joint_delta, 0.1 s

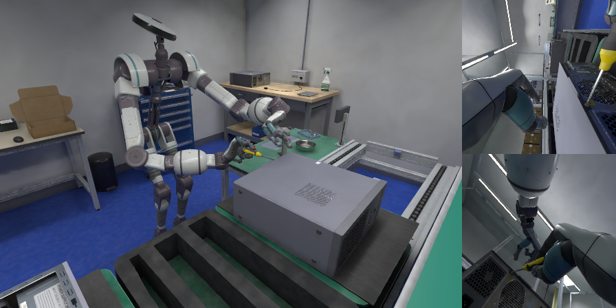R joints 51 19 -56 86 -101 -67 101, 818 -28 1011, 96 -26 8, -4 17 99, 7, tips 22 38 153, 24 74 154, 9 56 78. L joints 79 13 -37 64 -96 40 81, 1012 -57 1109, 83 -30 -48, 15 93 -33, 24, tips 21 -27 153, 22 -89 155, 9 -54 93. Torso joints 496. Base. Camera 1519 -888 1496, -63 66 -41, 72 69 -1

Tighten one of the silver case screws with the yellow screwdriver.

R501493503492497490504493t505535486i506466484m500500500 L500499500498501500498499t500500500i500500500m500500500 B500500500
